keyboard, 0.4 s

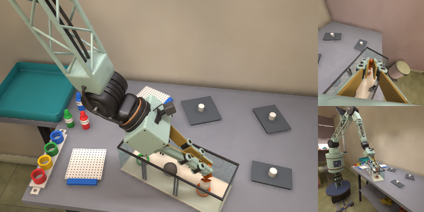R 122 708 459, 73 67 -13, -11 -8 -99, 13. Base. Camera 1653, 0 72 69, 100 0 0

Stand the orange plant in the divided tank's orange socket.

> f30 x6
